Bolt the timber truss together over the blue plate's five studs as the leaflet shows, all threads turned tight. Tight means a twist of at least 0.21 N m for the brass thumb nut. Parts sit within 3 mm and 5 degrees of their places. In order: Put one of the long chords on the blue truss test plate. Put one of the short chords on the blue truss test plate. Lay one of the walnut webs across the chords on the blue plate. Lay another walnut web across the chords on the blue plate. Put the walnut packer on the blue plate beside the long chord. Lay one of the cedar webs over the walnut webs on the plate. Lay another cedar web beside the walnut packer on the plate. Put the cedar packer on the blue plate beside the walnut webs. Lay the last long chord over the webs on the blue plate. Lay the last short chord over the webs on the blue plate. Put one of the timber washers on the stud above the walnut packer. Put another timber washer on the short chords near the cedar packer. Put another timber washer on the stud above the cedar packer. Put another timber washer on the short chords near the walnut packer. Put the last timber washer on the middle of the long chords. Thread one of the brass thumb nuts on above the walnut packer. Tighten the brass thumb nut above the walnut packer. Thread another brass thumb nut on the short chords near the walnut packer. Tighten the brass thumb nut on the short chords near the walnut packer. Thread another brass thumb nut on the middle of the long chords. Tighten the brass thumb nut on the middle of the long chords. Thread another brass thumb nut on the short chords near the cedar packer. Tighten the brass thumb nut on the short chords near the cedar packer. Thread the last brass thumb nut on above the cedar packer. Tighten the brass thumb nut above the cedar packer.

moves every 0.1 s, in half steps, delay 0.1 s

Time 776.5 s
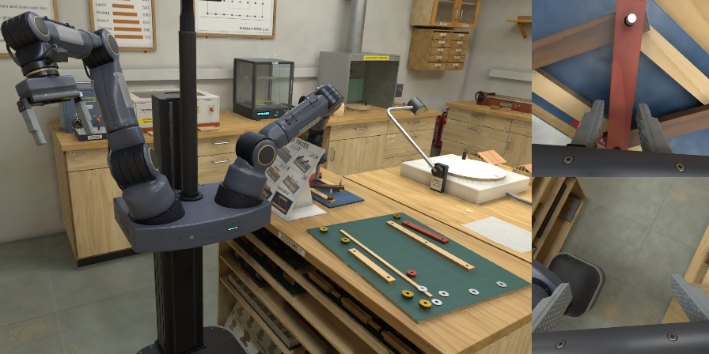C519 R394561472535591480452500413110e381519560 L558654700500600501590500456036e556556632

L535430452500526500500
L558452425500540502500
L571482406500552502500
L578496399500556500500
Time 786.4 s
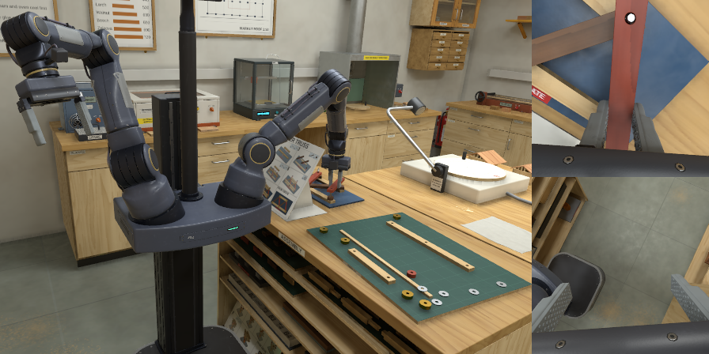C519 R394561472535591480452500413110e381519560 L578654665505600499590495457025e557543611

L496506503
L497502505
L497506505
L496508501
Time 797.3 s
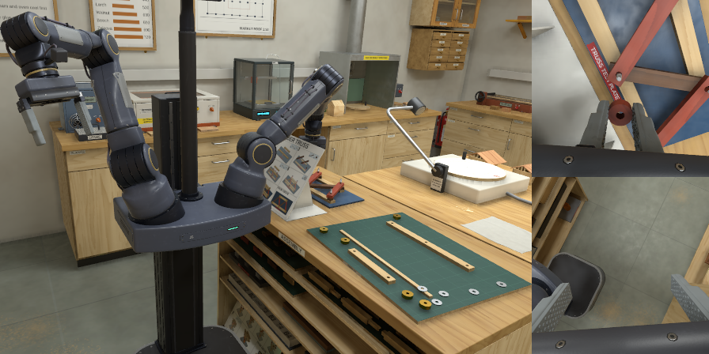C519 R394561472536591480452500413110e381519560 L550638689501600499600499503025e552542620

L440488610
L440488610
L445494603
L448502596
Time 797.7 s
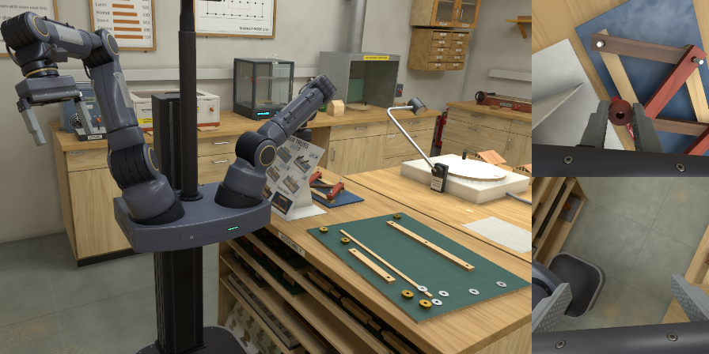C519 R394561472536591480452500413110e381519560 L537636712500600499600500503025e549554640

L460514573
L476526542
L489524518
hold
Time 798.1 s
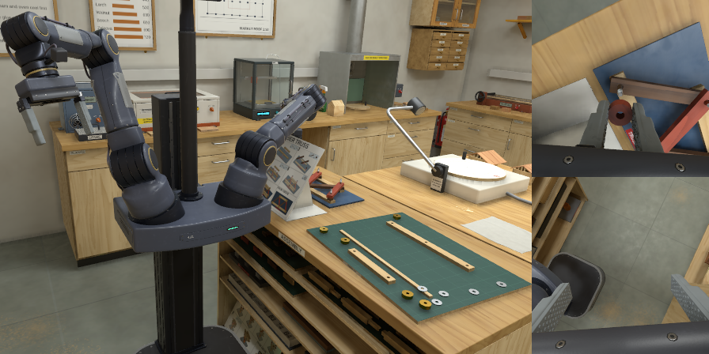C519 R394561472536591480452500413110e381519560 L531641724501600499600499503025e544562650

L500500498
hold
hold
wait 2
L501498496
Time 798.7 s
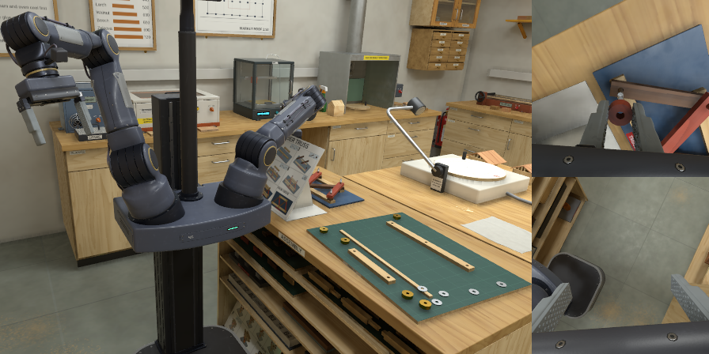C519 R394561472535591480452500413110e381519560 L531641724501600499600499503025e544562650

hold
hold
hold
L499512494e508510498
L500528492
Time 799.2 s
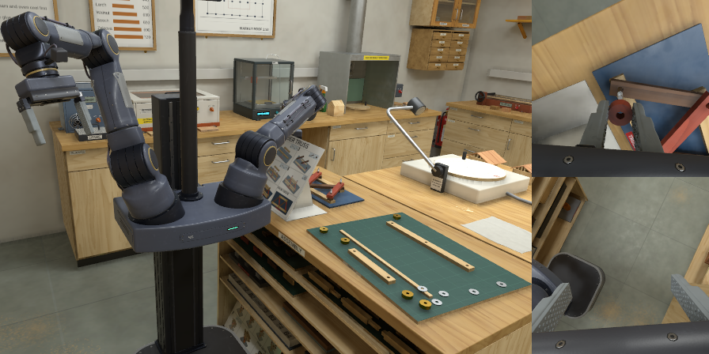C519 R394561472535591480452500413110e381519560 L531641723501600499600499503025e545562649

L500536492
L499532496
L500526498
L500522498
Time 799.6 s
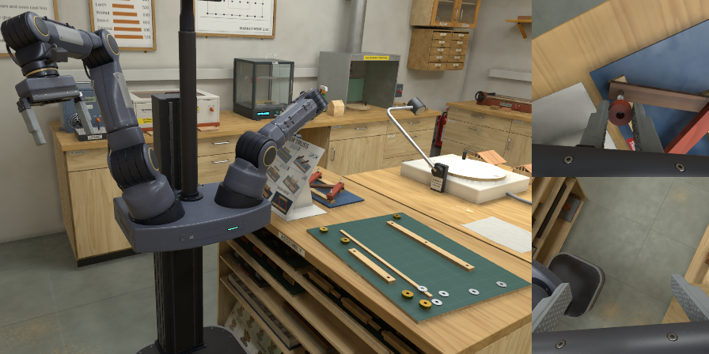C519 R394561472535591480452500413110e381519560 L531648722501600499600499503025e546565650

L500518498
L500514498
L498512498501500496500
L495512497502500491500
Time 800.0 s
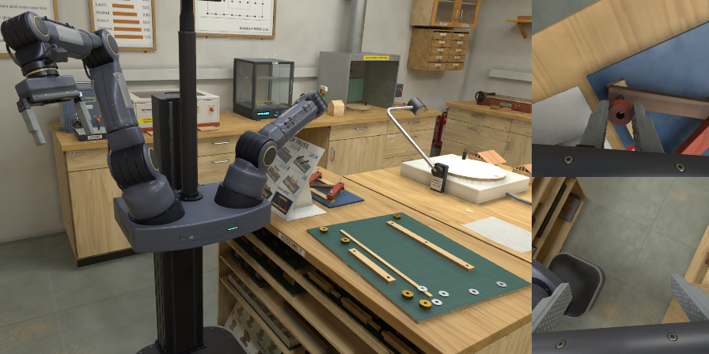C519 R394561472535591480452500413110e381519560 L531653722501600499600499503025e546567651

L495510497
L495508497500500498500
L496506499
L496504503
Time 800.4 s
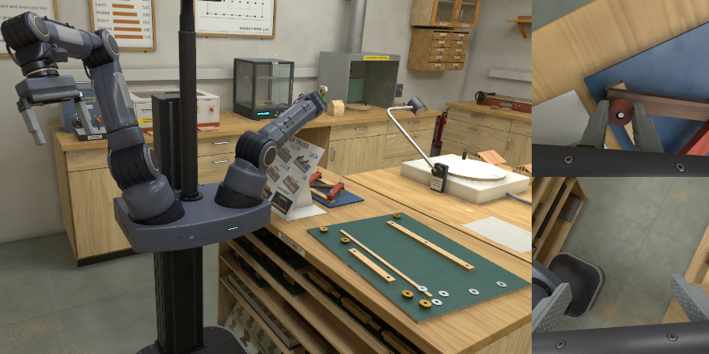C519 R394561472535591480452500413110e381519560 L531655722505600500600495503025e545567652

L496504501
L495506497
hold
hold
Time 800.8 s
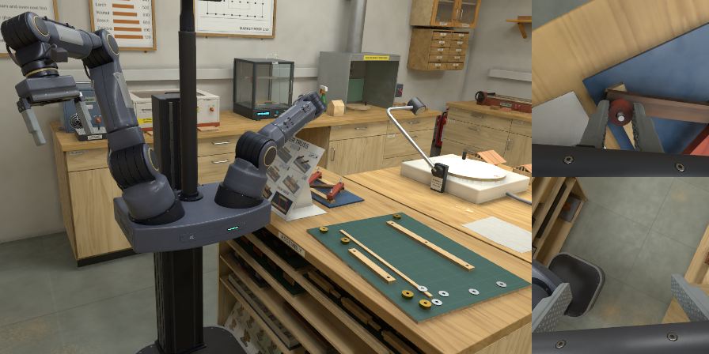C519 R394561472535591480452500413110e381519560 L531656722505600500600495503025e545568652

hold
L498510498499500506500
L500518498500500510500
L500516498
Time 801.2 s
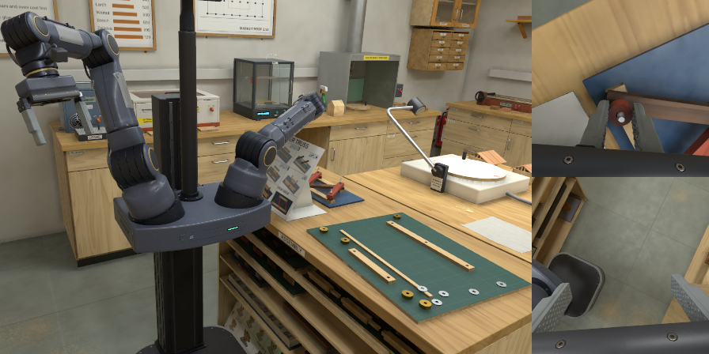C519 R394561472535591480452500413110e381519560 L531658722502600499600498503025e546570652

L500510498500500502500
hold
hold
hold
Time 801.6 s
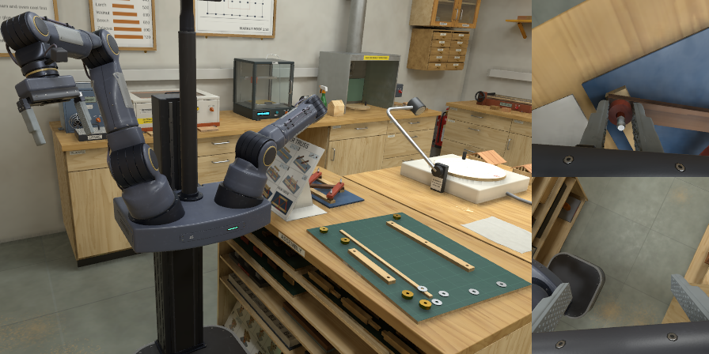C519 R394561472535591480452500413110e381519560 L531660722500600500600500503025e546571652

L500500498500500500511
hold
hold
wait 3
L500484498
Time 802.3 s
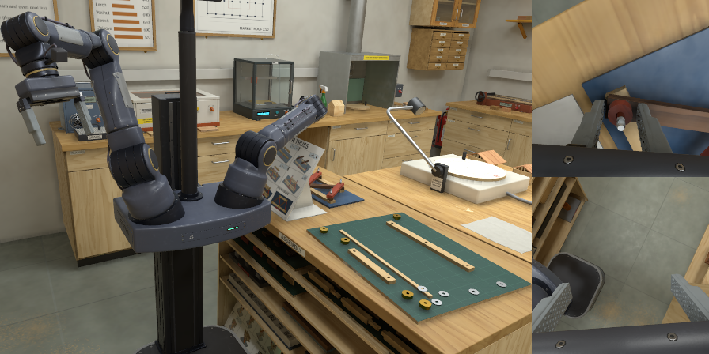C519 R394561472535591480452500413110e381519560 L531660722501600500600499503036e546571652

L500460498
L507438486
L524426465500498500500
L543436438500494502500
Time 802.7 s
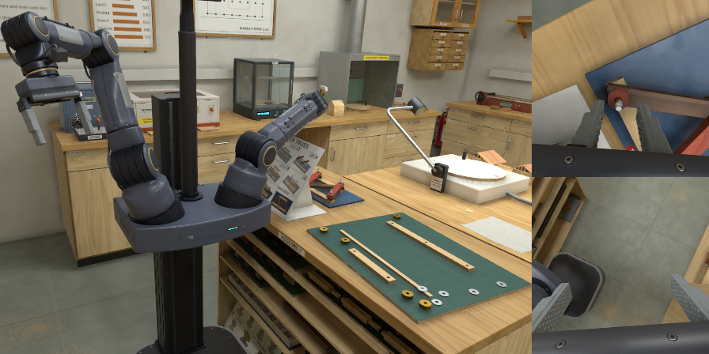C519 R394561473535591480452500413110e381519560 L533649719501600500600499503036e547563647

L560464411500492500500e541446418
L569492394500492500500
L572498392500492500500
L573498394498492500500
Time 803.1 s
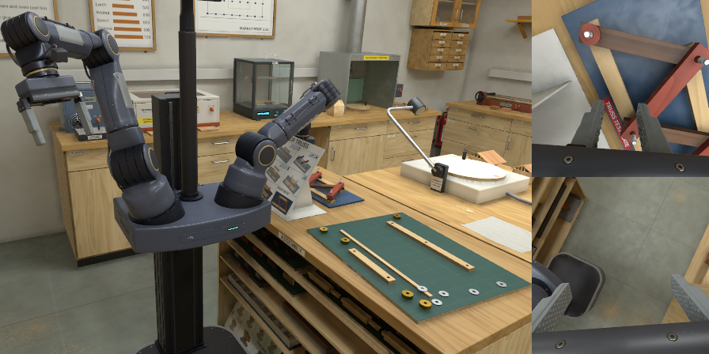C519 R394561472535591480452500413110e381519560 L547644699501600501600499510036e555551629

L572498392498492500500
L571498394498492502500
L571498394500490500500
L572498392500490500500e500470420
